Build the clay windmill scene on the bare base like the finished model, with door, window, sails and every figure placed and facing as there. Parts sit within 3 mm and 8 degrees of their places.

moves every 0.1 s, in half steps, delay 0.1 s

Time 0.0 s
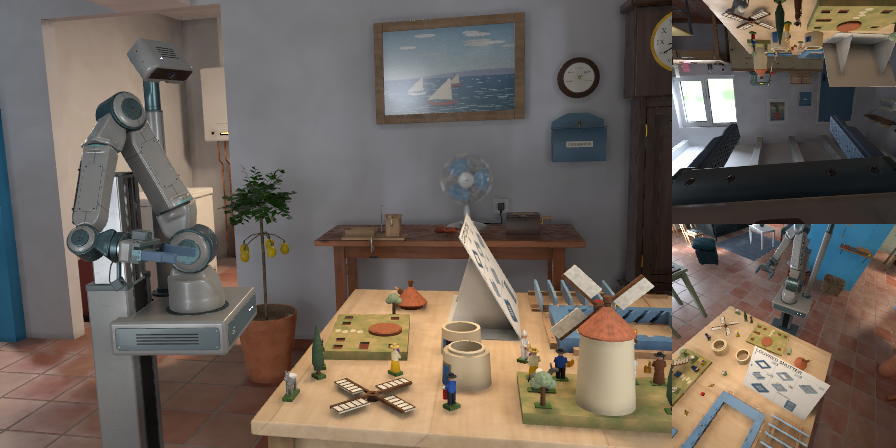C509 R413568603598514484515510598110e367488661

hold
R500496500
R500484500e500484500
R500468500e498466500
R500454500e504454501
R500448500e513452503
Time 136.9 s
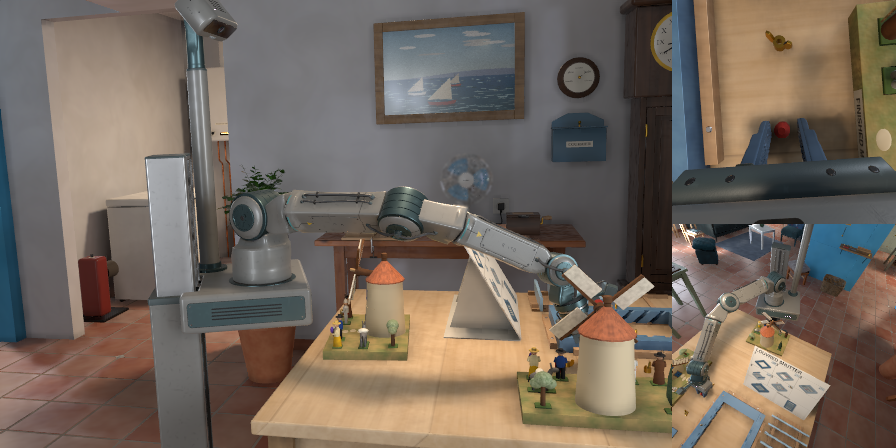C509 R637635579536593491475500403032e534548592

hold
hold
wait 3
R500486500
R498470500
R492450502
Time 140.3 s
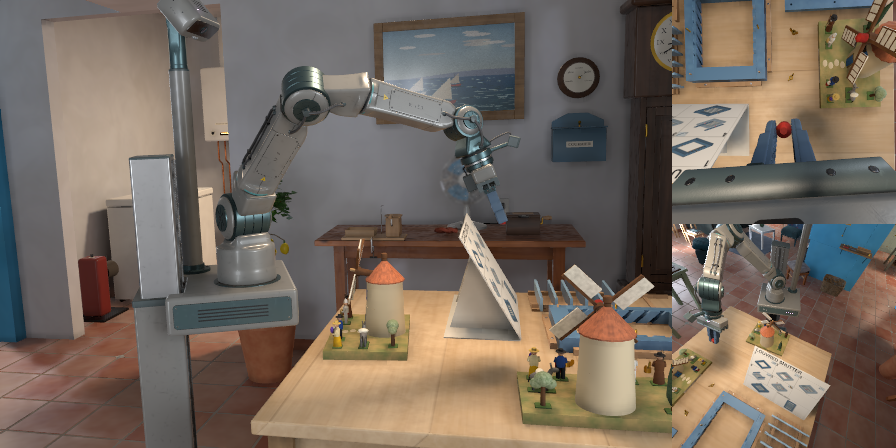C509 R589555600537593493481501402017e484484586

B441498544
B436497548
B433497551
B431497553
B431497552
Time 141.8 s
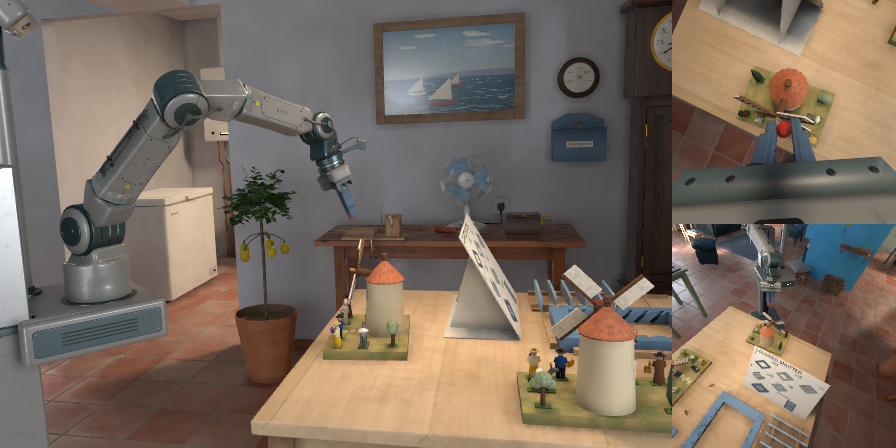C509 R510554642536593510525500403017e421484585

hold
R502500500
hold
hold
hold
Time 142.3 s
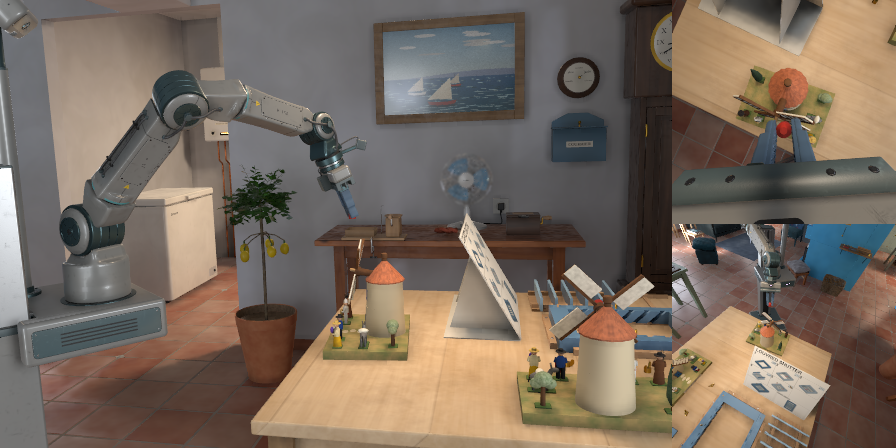C509 R511554642536593510525501403017e421484584

R496504501499496502500 B500500500
R492508502497490505500
R489516505492480510500
R485524506487468514500
R479532507482456517500
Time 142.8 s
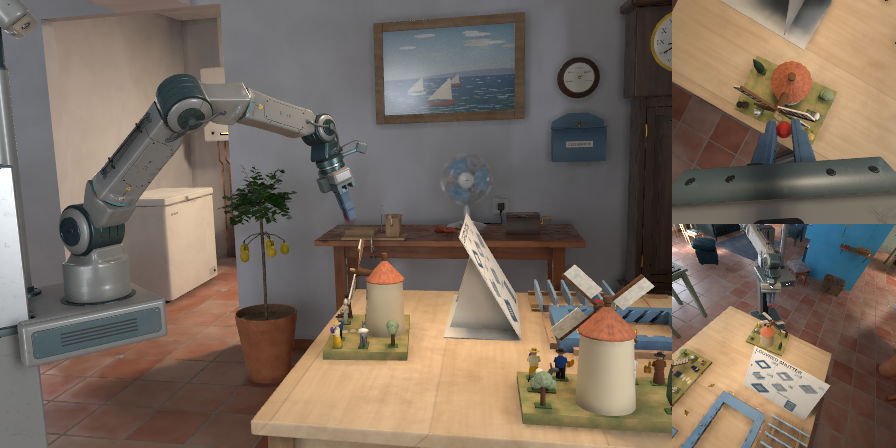C509 R509557643530595510536498407017e423486584

R475536506476446518500
R475536506469442518500
R476534504467440515500
R480532503464440511500
R482532501463438507500
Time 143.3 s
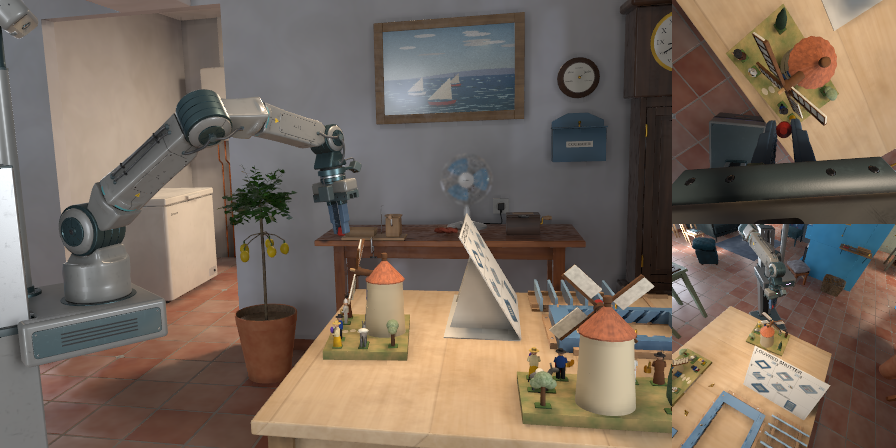C509 R503566644513599495577487438017e431494588

R484530502463438501500
R486528501464440497500
R488526501465440492500
R490526502466438488500
R491526504466438482500
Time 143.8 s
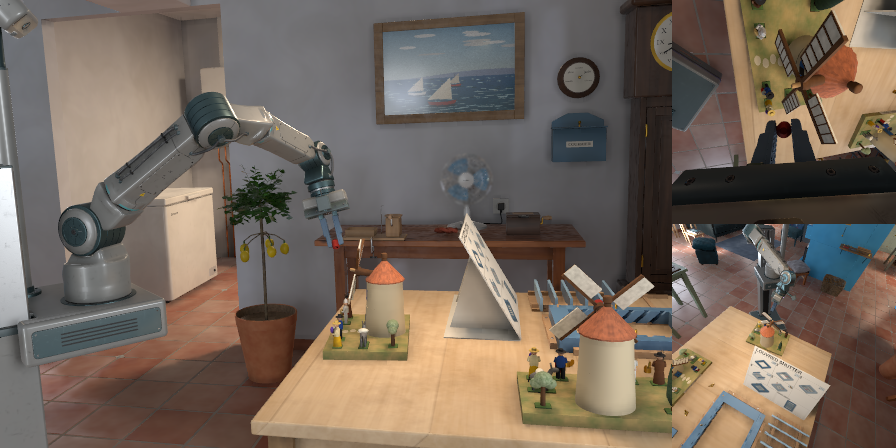C509 R499574645523593471596474495017e434495595

R491526506470440479500
R492526510473440476500
R492528510477440473500
R493528512481440468500
R491528515485440467500
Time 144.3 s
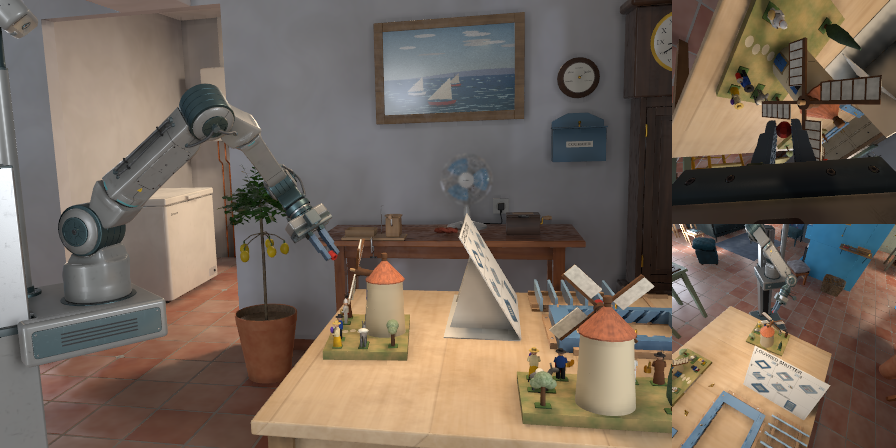C509 R498581647560575471575461554017e431490598

R490528517490442468500
R494528518495448470500
R508522515498458476500e514524474
R523514509499468482500e512524474
R532508502501480489500e509520479
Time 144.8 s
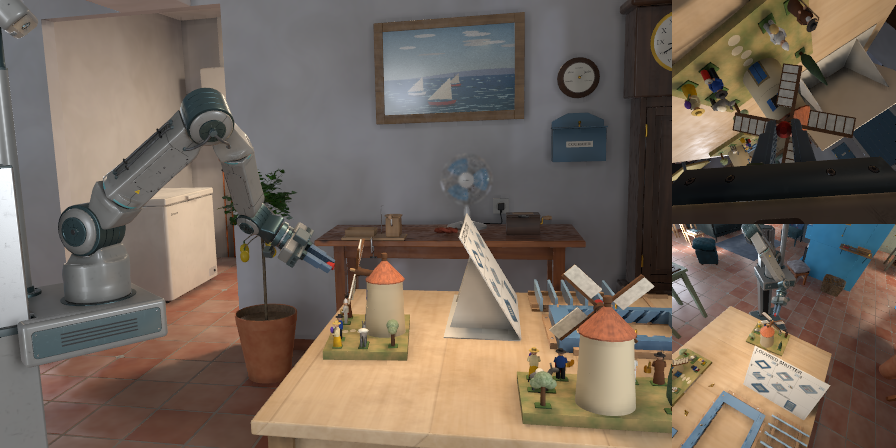C509 R497588651584554499531453582017e432493593

R532506496
R520502497
hold
hold
R506500499
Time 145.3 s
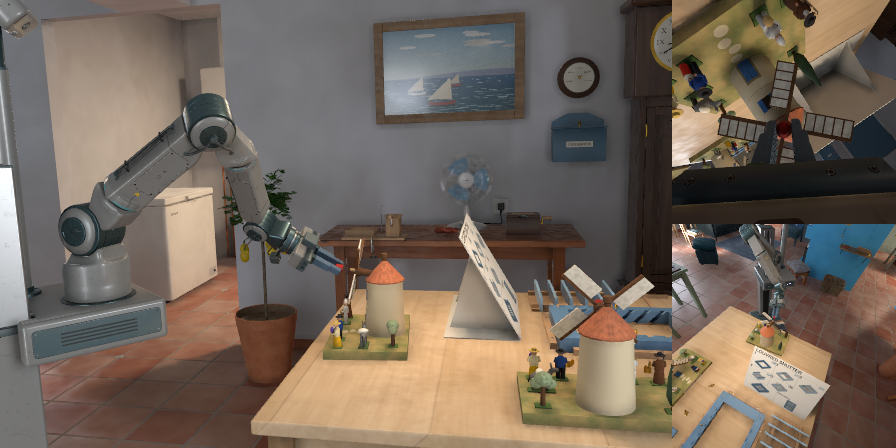C509 R502589651585552505525451584017e434496590

R512500497
R514500497500500498500
R513500495
R514502497
R514502497
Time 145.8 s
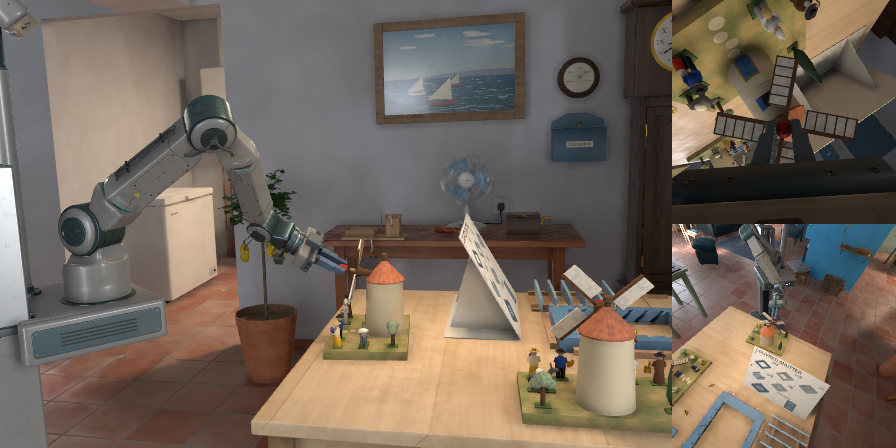C509 R505589650586551504524451584017e434497590

R512502499
R514502499
R516504498
R518504498
hold
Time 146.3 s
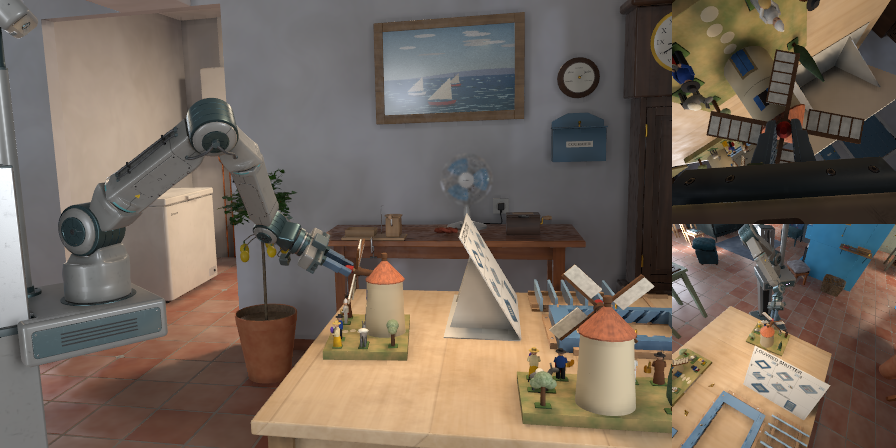C509 R509590649586551504525452584017e435498589

hold
R500500500
hold
R500500500500500500511
hold
hold
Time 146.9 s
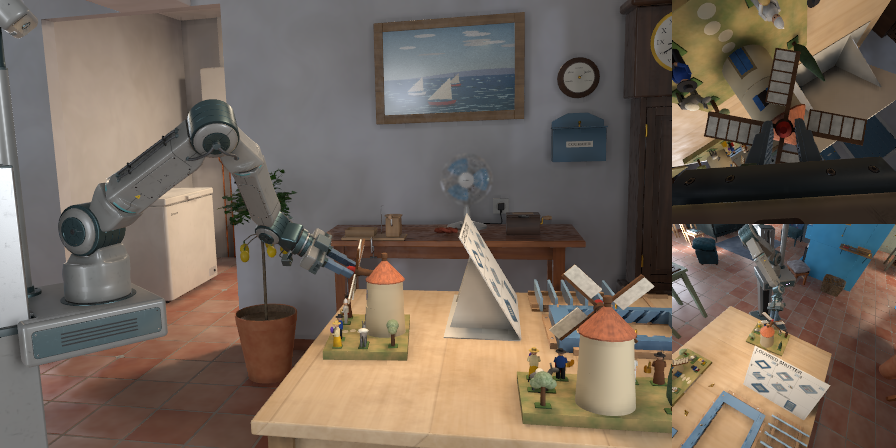C509 R510590649586551504525451584028e436499589

hold
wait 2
R487494499
R471488501
R457478501500502502500
R454472499499508504500
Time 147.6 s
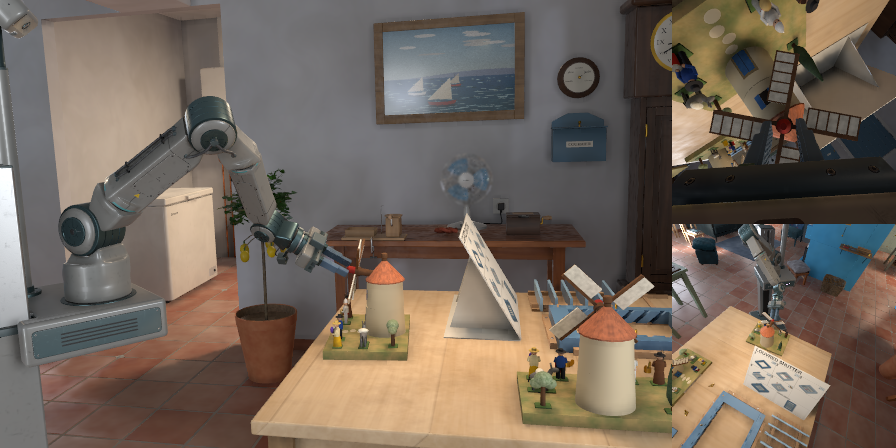C509 R506588649586551504525451584028e435497589

R464462495500524515500e463444534
R472456495502540526500
R478452493506552533500
R480450493511560536500
R484452494518562537500
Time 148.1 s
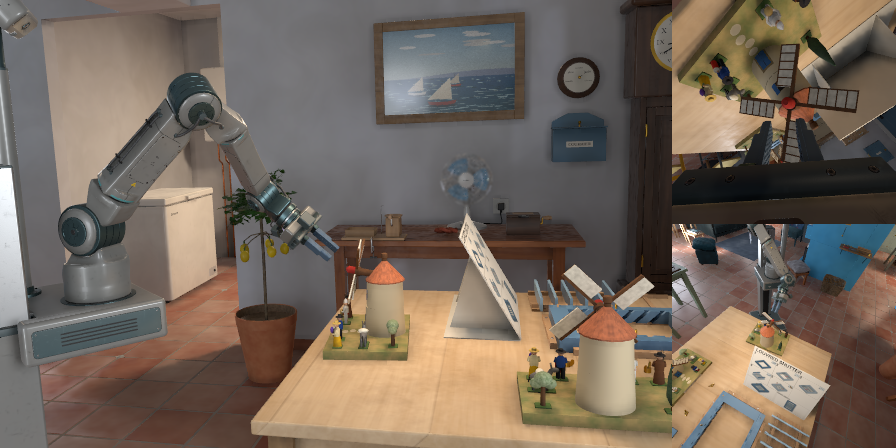C509 R498578648572567481558457569028e426484597

R491454496521562536500
R503460495525562533500
R516468496530562530500
R526478496533560525500
R532486496535560518500
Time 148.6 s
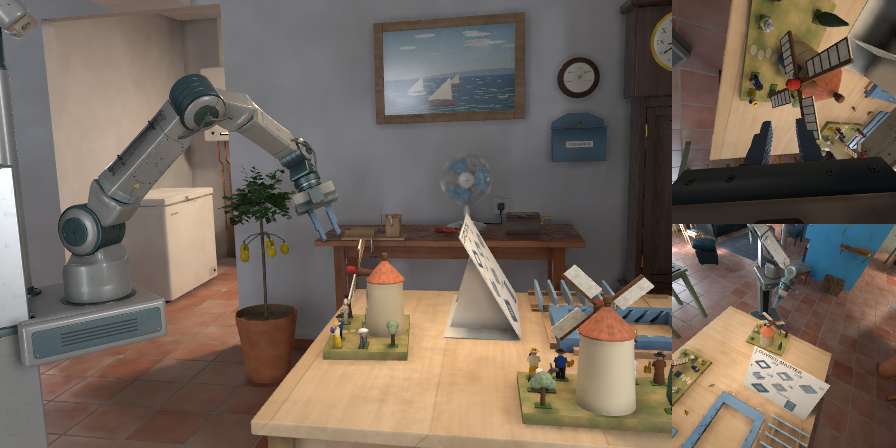C509 R498567647533590471594470515028e427485599

R538494497536562513500
R541498498537560509500
R539500500534554504500
R539500500533548500500
R544502501534550496500
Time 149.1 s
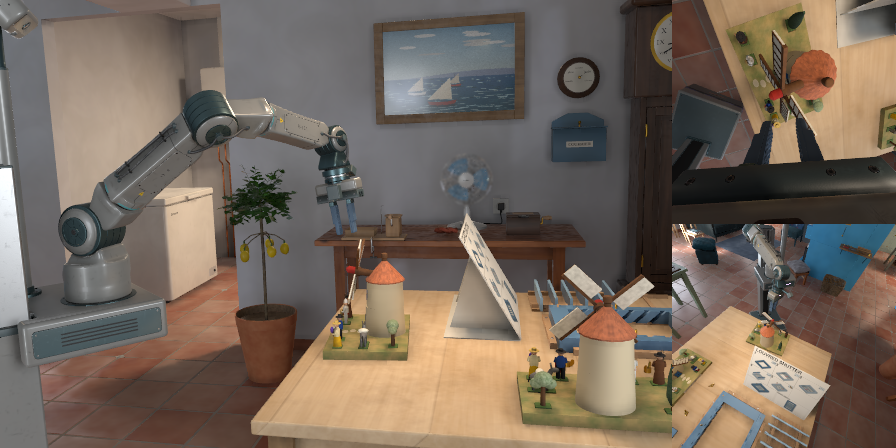C509 R508566646515598491588483457028e434494595

R549504500535556491500
R555504496535560485500
R557504496534558481500
R554504495529550482500e494496491
R547506496521540484500e496494499
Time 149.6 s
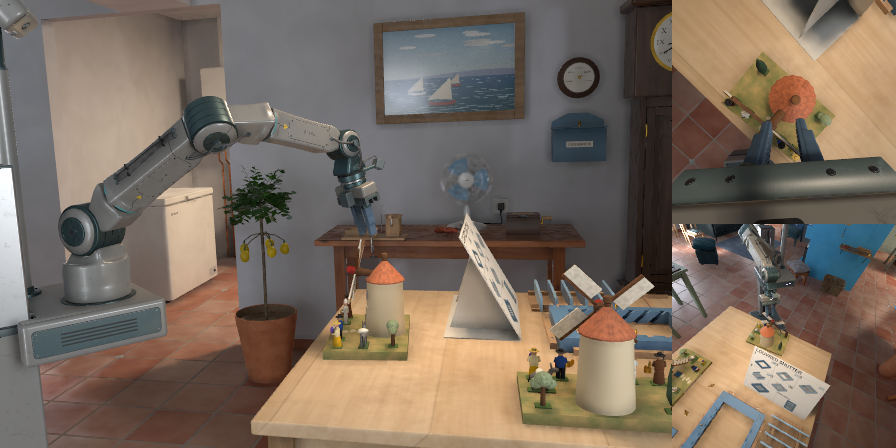C509 R521567645528595512554495416028e434497589

R531510500513528486500
R518516499510520489500
R510522499506512492500
R508524500503506495500
R504516501
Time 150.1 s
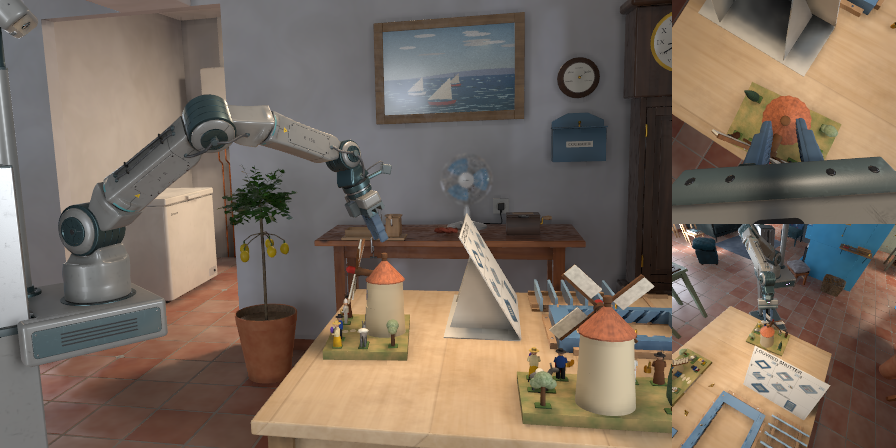C509 R528571644540591515535500406028e434496589

hold
hold
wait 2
R500512500
R502524501499500502500
R507538504
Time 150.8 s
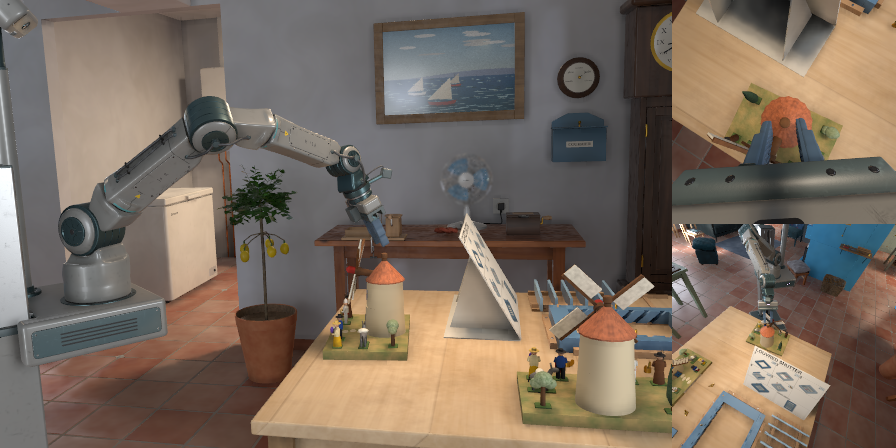C509 R528574644540590515534500406028e435497589

R509546504
R507540502
R505526503
R502512501
hold
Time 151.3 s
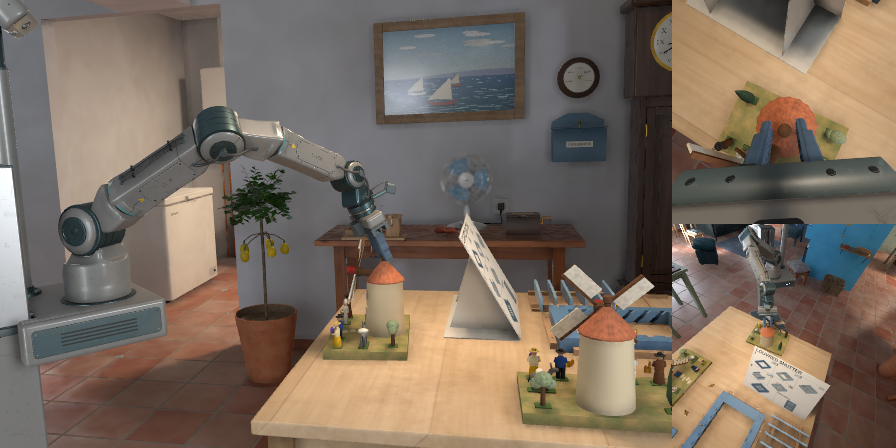C509 R530583645539591514534500406028e438502590

hold
R500500500500500500472
hold
hold
hold
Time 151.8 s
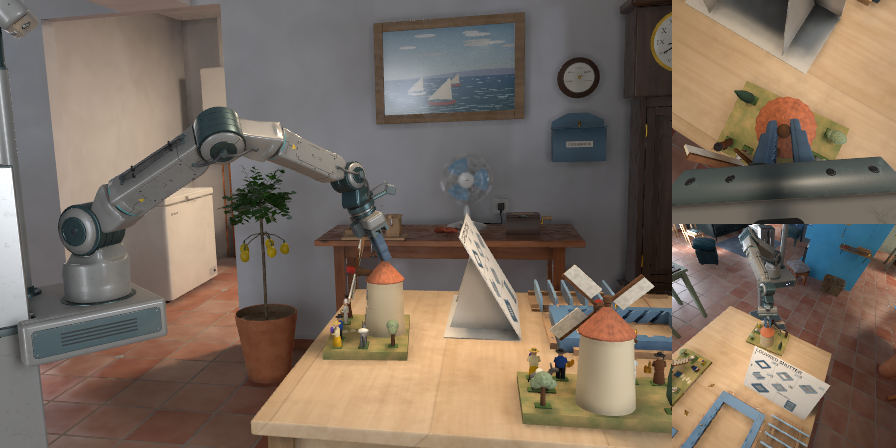C509 R530583645539591514534500406015e439503590

hold
hold
R498500499
R496500499
R496500499500498500500
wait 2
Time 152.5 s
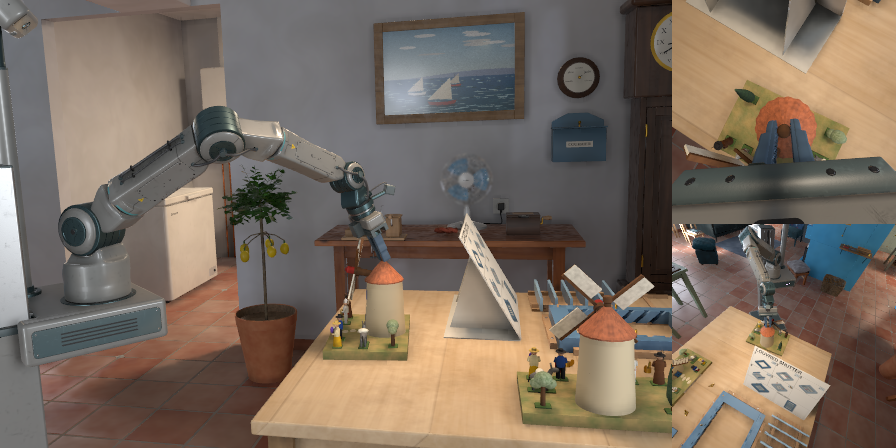C509 R530583645539591514535500406015e438502590

R500500500500500500510
R500500500500500500509
hold
hold
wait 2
R498486499
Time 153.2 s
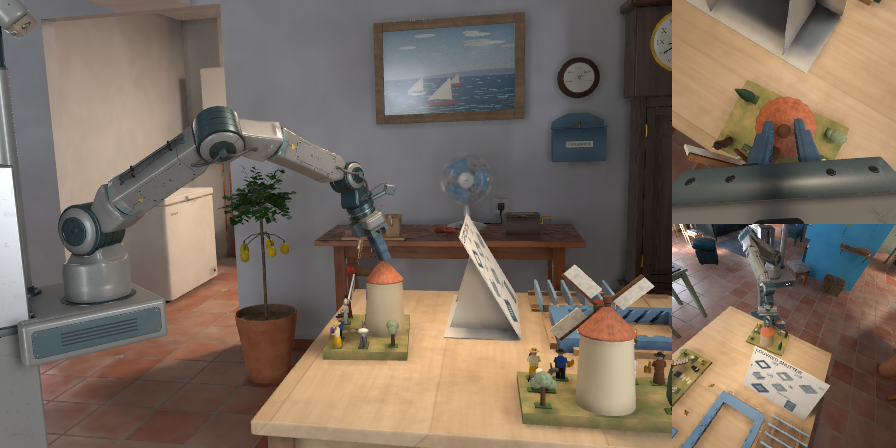C509 R530583645539591514535500406024e438503590

R495472497
R490450494
R486430495500500500540
R482408494500500500540
R479396491500500500540
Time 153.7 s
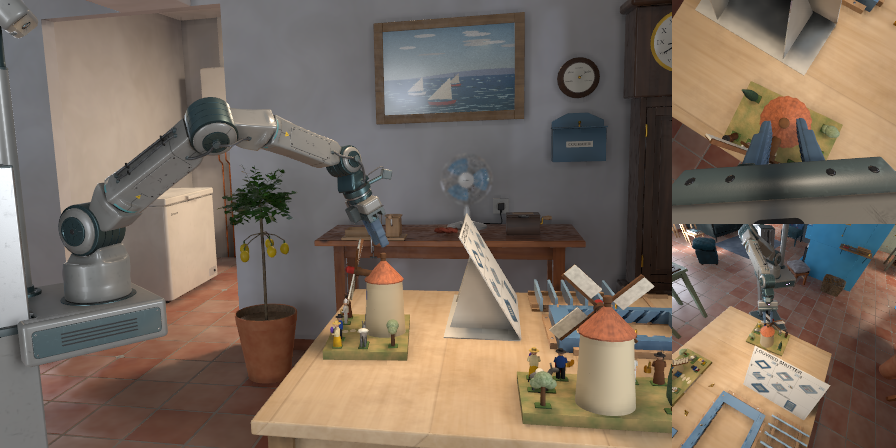C509 R528571644539591514535500406045e435498589

R480402493500500500540
R484418494500500500540
R489442497500500500512
R493462498e485482506
R498482499
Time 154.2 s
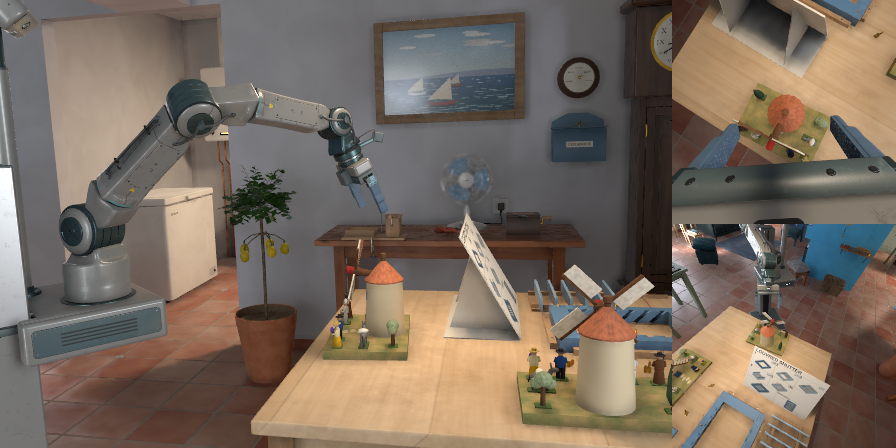C509 R523550643540591515535500406110e427489587

hold
hold
hold
hold
hold
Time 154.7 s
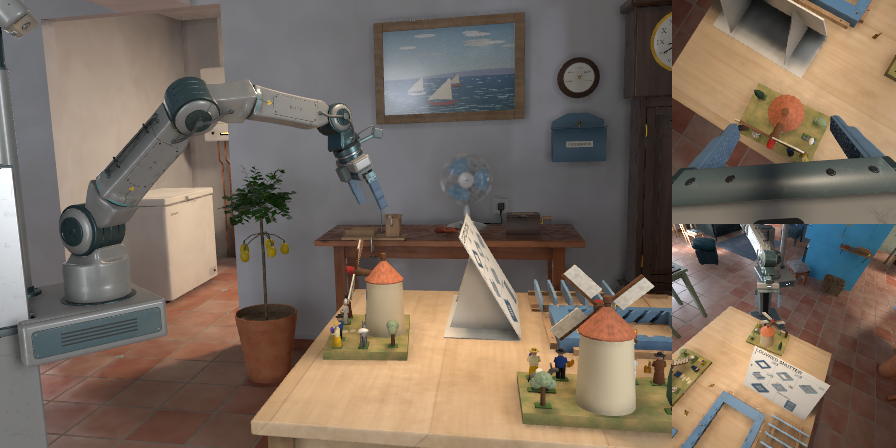C509 R523548643540591515535500406110e426487588

hold
hold
hold
hold
hold
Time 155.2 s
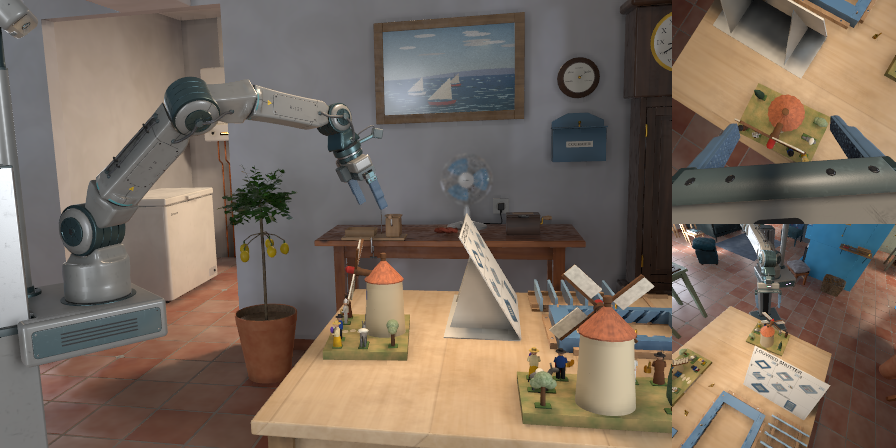C509 R523548643540591515535500406110e426487588

done
